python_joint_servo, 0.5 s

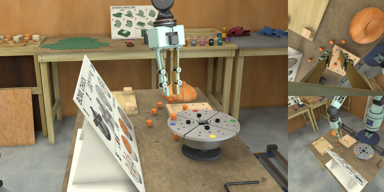R joints 3 44 87 14 54 56, 874 17 86, -7 20 -98, -93 -37 -1, 32. Torso joints 30. Base. Camera 1117 1251 507, -11 -94 -34, -99 11 -1
arm.servo_j([0.059, 0.772, 1.519, 0.246, 0.948, 0.979])
arm.gripper.move(0.032)
torso.move(0.030)
base.move(0.000, 0.000, 0.000)

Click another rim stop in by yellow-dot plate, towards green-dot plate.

arm.servo_j([0.038, 0.743, 1.625, -0.002, 0.770, 1.148])
